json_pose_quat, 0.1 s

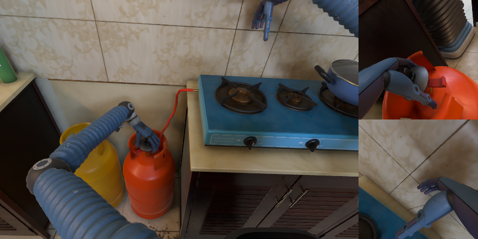R 839 -50 1195, 0 0 -100, 100 0 0, 116, tips 15 -27 139, 23 111 142, 6 111 142, -11 111 137. L 721 419 596, -14 -5 -99, 37 92 -10, 84, tips 16 7 145, 25 -94 141, 7 -89 141, -10 -93 137. Camera 27 284 1457, 73 -4 -68, 0 -100 6
{"right": {"position": [0.839, -0.050, 1.195], "rotation": [0.000, -0.707, -0.707, 0.001], "gripper": 0.116, "thumb": [0.015, -0.027, 0.139], "index": [0.023, 0.111, 0.142], "middle": [0.006, 0.111, 0.142], "ring": [-0.011, 0.111, 0.137]}, "left": {"position": [0.721, 0.419, 0.596], "rotation": [0.063, -0.193, -0.978, 0.041], "gripper": 0.084, "thumb": [0.016, 0.007, 0.145], "index": [0.025, -0.094, 0.141], "middle": [0.007, -0.089, 0.141], "ring": [-0.010, -0.093, 0.137]}}

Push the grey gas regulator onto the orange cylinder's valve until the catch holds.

{"right": {"position": [0.841, -0.050, 1.195]}, "left": {"position": [0.720, 0.420, 0.589], "rotation": [0.069, -0.190, -0.979, 0.039], "gripper": 0.069, "thumb": [0.016, -0.023, 0.149], "index": [0.022, -0.073, 0.141], "middle": [0.006, -0.077, 0.140], "ring": [-0.010, -0.088, 0.137]}}
